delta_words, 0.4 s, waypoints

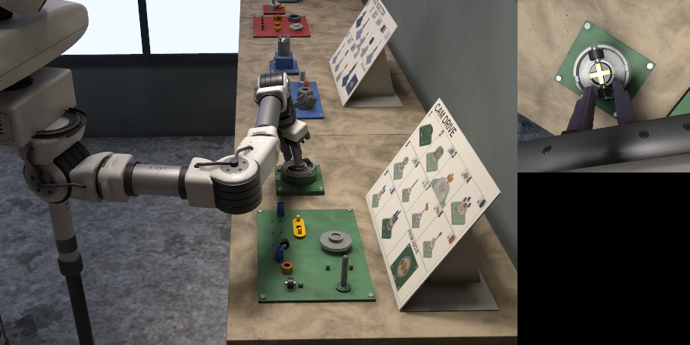R 80 774 1465, 22 95 24, 71 1 -70, 25. Base. Camera 1734, 0 49 87, 100 1 0

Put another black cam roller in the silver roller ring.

R left 8 up 7 near 151 cw 17 open 3
